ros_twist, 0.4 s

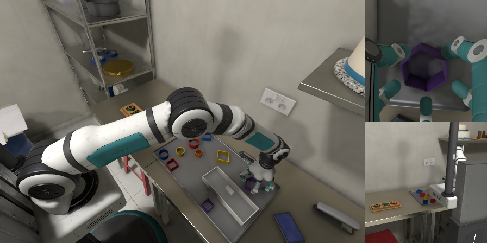R 662 -307 847, 0 0 -100, 68 -73 0, 72, tips 0 -44 147, 42 -14 146, 26 36 146, -26 36 147, -42 -13 147. Base. Camera 140 -377 1595, 49 54 -69, 76 -65 3

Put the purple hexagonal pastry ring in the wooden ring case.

twist: {linear: {x: 0.000, y: -0.001, z: -0.023}, angular: {x: 0.00, y: 0.00, z: 0.02}}
gripper: {position: 0.072}
thumb: {thumb_x: 0.000, thumb_y: 0.000, thumb_z: 0.000}
index: {index_x: 0.000, index_y: 0.000, index_z: 0.000}
middle: {middle_x: 0.000, middle_y: 0.000, middle_z: 0.000}
ring: {ring_x: 0.000, ring_y: 0.000, ring_z: 0.000}
little: {little_x: 0.000, little_y: 0.000, little_z: 0.000}
cmd_vel: {linear: {x: 0.000, y: 0.000}, angular: {z: 0.000}}
